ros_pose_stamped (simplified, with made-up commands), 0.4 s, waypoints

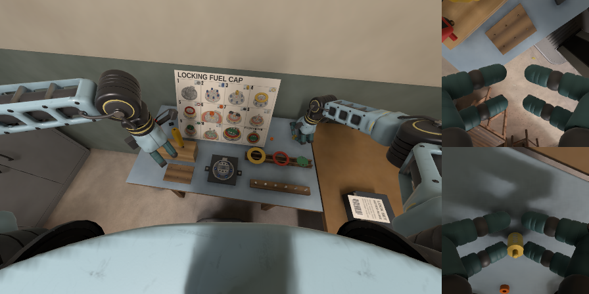R 538 -382 4, 0 0 -100, -98 -21 0, 8, tips 19 -12 109, 19 13 109, -19 15 110, -19 -16 110. L 334 179 226, 0 0 -100, -71 -71 0, 15, tips 19 16 109, 19 -16 109, -19 -15 109, -19 16 109. Base. Head 0 60. Camera 120 0 634, 50 0 -87, 0 -100 0
right_pose: {position: {x: 0.5381, y: -0.3816, z: 0.0043}, orientation: {x: 0.779, y: -0.627, z: 0.001, w: 0.001}}
right_gripper: {position: 0.0085}
right_thumb: {thumb_x: 0.0186, thumb_y: -0.0117, thumb_z: 0.1091}
right_index: {index_x: 0.0186, index_y: 0.0130, index_z: 0.1088}
right_middle: {middle_x: -0.0186, middle_y: 0.0152, middle_z: 0.1096}
right_ring: {ring_x: -0.0186, ring_y: -0.0155, ring_z: 0.1098}
left_pose: {position: {x: 0.3342, y: 0.1792, z: 0.2255}, orientation: {x: -0.923, y: 0.384, z: -0.002, w: 0.002}}
left_gripper: {position: 0.0149}
left_thumb: {thumb_x: 0.0186, thumb_y: 0.0155, thumb_z: 0.1087}
left_index: {index_x: 0.0186, index_y: -0.0156, index_z: 0.1093}
left_middle: {middle_x: -0.0186, middle_y: -0.0154, middle_z: 0.1091}
left_ring: {ring_x: -0.0186, ring_y: 0.0157, ring_z: 0.1094}
base: {forward: 0.0000, left: 0.0000, turn_left: 0.000}
head: {pan: -0.001, tilt: 1.046}

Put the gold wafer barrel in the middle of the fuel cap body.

right_pose: {position: {x: 0.5381, y: -0.3817, z: 0.0039}, orientation: {x: 0.779, y: -0.627, z: 0.001, w: 0.001}}
right_gripper: {position: 0.0000}
right_thumb: {thumb_x: 0.0186, thumb_y: -0.0038, thumb_z: 0.1092}
right_index: {index_x: 0.0186, index_y: 0.0047, index_z: 0.1093}
right_middle: {middle_x: -0.0186, middle_y: 0.0164, middle_z: 0.1092}
right_ring: {ring_x: -0.0186, ring_y: -0.0164, ring_z: 0.1099}
left_pose: {position: {x: 0.3342, y: 0.1790, z: 0.2255}, orientation: {x: -0.923, y: 0.384, z: -0.002, w: 0.002}}
left_thumb: {thumb_x: 0.0186, thumb_y: 0.0157, thumb_z: 0.1089}
left_index: {index_x: 0.0186, index_y: -0.0155, index_z: 0.1090}
left_middle: {middle_x: -0.0186, middle_y: -0.0149, middle_z: 0.1087}
left_ring: {ring_x: -0.0186, ring_y: 0.0157, ring_z: 0.1093}
base: {forward: 0.0001, left: 0.0001, turn_left: 0.000}
